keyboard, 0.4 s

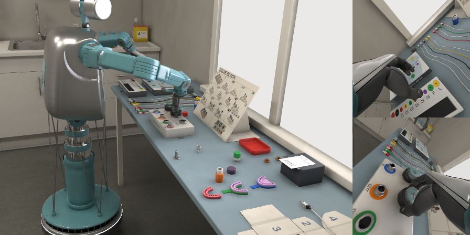R 21 638 1744, -1 100 0, -3 0 100, 52, tips 16 13 125, 24 81 126, 7 81 125. L -209 550 2252, 0 100 0, -93 0 -37, 54, tips 15 -12 124, 24 -81 125, 6 -81 125. Base. Camera 716, 1 36 93, 100 -3 0

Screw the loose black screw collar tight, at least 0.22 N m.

R> a1 e26 x15
